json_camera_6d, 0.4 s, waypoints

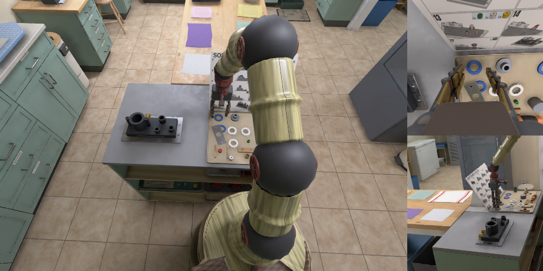R 84 -118 1017, 0 53 85, 100 4 -2, 58. Camera 862, 0 -51 -86
{"arm": {"position": [0.084, -0.118, 1.017], "rotation": [0.041, -0.850, 0.525, 0.999, 0.036, -0.020], "gripper": 0.058}}

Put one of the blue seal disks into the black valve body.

{"arm": {"position": [0.084, -0.115, 1.023], "rotation": [0.041, -0.855, 0.518, 0.999, 0.036, -0.020], "gripper": 0.058}}
